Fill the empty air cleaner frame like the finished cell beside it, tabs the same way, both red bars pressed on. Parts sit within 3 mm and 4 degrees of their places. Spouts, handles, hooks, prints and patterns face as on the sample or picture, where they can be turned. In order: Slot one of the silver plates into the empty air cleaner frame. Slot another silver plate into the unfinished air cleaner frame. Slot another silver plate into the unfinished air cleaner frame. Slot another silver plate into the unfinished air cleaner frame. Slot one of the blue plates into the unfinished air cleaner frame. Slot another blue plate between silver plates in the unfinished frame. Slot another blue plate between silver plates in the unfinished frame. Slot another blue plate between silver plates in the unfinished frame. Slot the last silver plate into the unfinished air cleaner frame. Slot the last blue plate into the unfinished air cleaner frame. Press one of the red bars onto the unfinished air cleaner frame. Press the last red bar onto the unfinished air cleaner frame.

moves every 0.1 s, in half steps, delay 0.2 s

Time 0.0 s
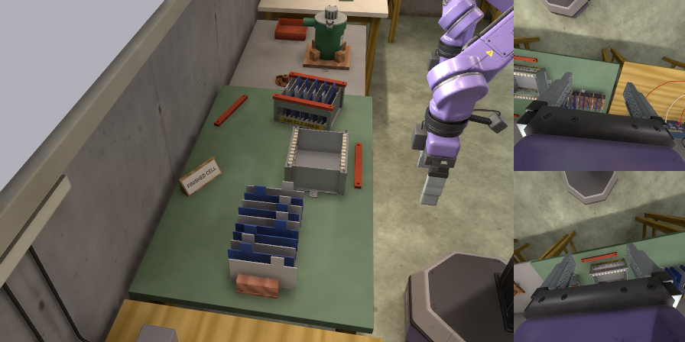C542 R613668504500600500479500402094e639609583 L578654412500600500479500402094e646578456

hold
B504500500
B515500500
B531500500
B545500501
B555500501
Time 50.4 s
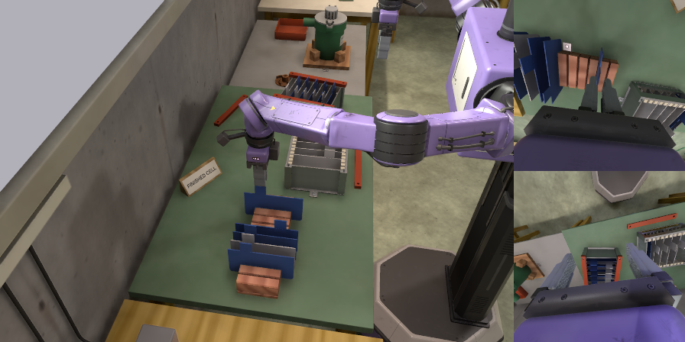C542 R591668575500600500480500402094e648627635 L498706467500600500517500598013e561631416

L500524500
hold
L500504500
hold
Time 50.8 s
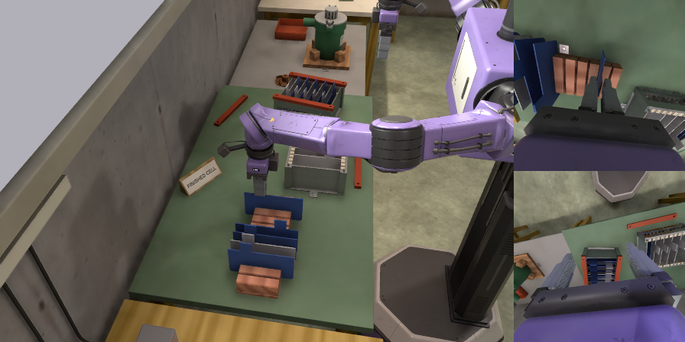C542 R591668575500600500480500402094e648627635 L498713467500600500517500599013e561633417

hold
hold
L500500500500500500487
hold
hold
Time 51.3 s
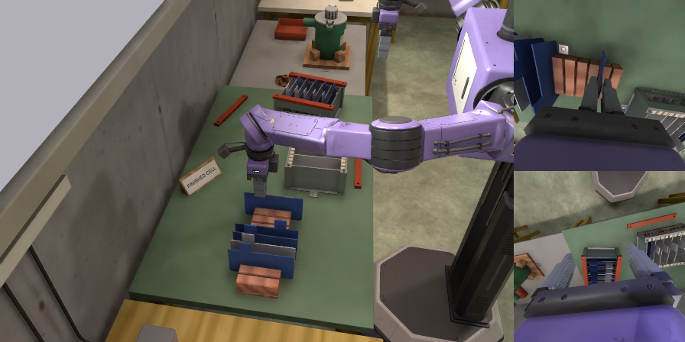C542 R592668575500600500480500402094e648627635 L498713467500600500517500599013e561633417

hold
L500496500
L500484500
L500462500
L500426500
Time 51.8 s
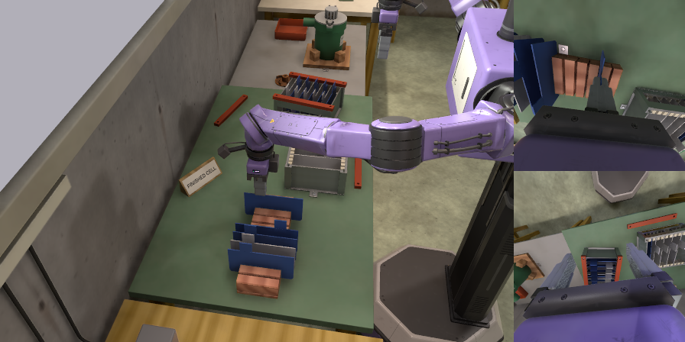C542 R591668575500600500480500402094e648627635 L498713467500600500517500598001e561633417

L503396501
L503372503
L508364510e514444499
L520374533e511452506
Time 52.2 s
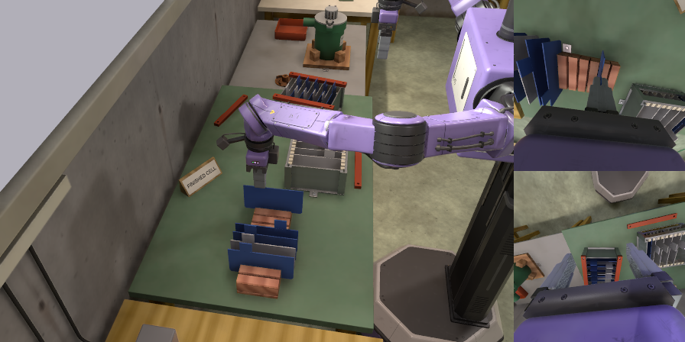C542 R591668575500600500480500402094e648627635 L498701467500600500517500599001e563627416

L535396561e507454519
L552432589
L563462610
L571486620
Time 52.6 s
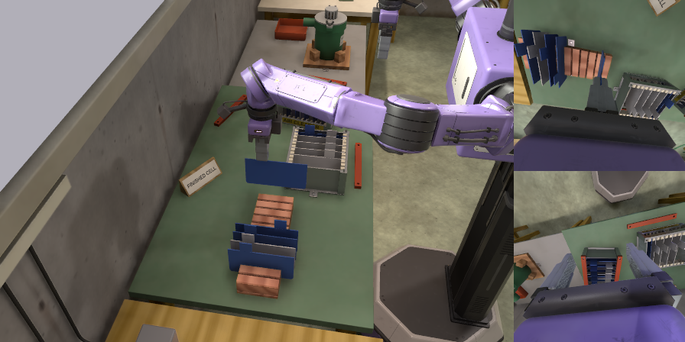C542 R591668575500600500480500402094e648627635 L501682473500600500517500599001e564619418

L573496624
L575500623e490482562
L573500624e491484568
L573500624e493486574
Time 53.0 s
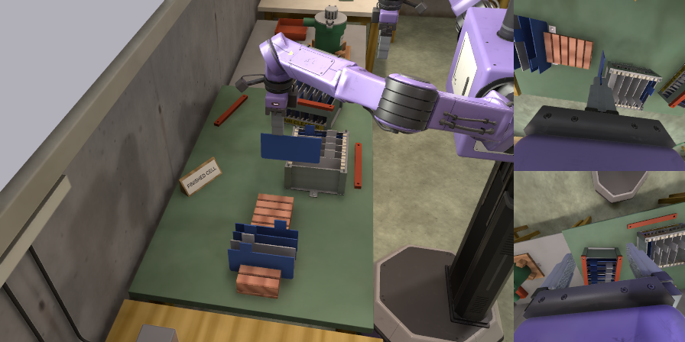C542 R591668575500600500480500402094e648627635 L513679492500600500517500599001e563614427

L573500624e496484581
L575504623e497488585
L570514616e499496584
L557536594
